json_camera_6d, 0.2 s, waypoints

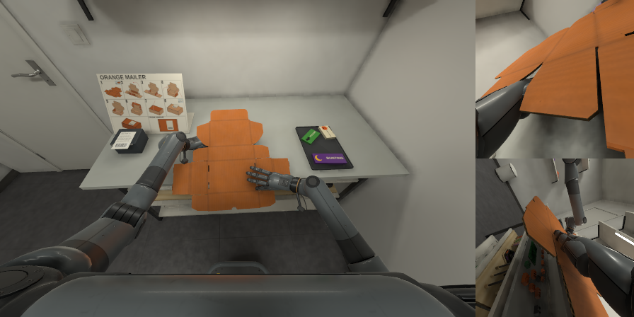R 133 105 755, -32 -1 95, -91 -28 -31, 29, tips 59 103 74, 33 143 96, 6 153 101, -22 144 97. L -172 -43 864, 17 37 91, -76 64 -12, 28, tips 58 -103 74, 33 -143 96, 6 -153 101, -22 -144 97. Base. Head 0 52. Camera 1444, 0 -62 -79
{"right": {"position": [0.133, 0.105, 0.755], "rotation": [-0.267, 0.960, -0.084, -0.910, -0.280, -0.307], "gripper": 0.029, "thumb": [0.059, 0.103, 0.074], "index": [0.033, 0.143, 0.096], "middle": [0.006, 0.153, 0.101], "ring": [-0.022, 0.144, 0.097]}, "left": {"position": [-0.172, -0.043, 0.864], "rotation": [0.631, 0.671, -0.389, -0.758, 0.641, -0.122], "gripper": 0.028, "thumb": [0.058, -0.103, 0.074], "index": [0.033, -0.143, 0.096], "middle": [0.006, -0.153, 0.101], "ring": [-0.022, -0.144, 0.097]}, "base": [0.000, 0.000, 0.000], "head": [-0.001, 0.908]}

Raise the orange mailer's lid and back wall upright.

{"right": {"position": [0.132, 0.113, 0.752], "rotation": [-0.275, 0.933, -0.232, -0.909, -0.331, -0.254], "gripper": 0.029, "thumb": [0.057, 0.104, 0.074], "index": [0.034, 0.143, 0.096], "middle": [0.006, 0.153, 0.101], "ring": [-0.022, 0.144, 0.097]}, "left": {"position": [-0.173, -0.047, 0.862], "rotation": [0.618, 0.687, -0.383, -0.765, 0.637, -0.092], "gripper": 0.028, "thumb": [0.059, -0.103, 0.074], "index": [0.033, -0.143, 0.096], "middle": [0.006, -0.152, 0.102], "ring": [-0.022, -0.145, 0.096]}, "base": [0.000, 0.000, 0.001], "head": [-0.010, 0.894]}
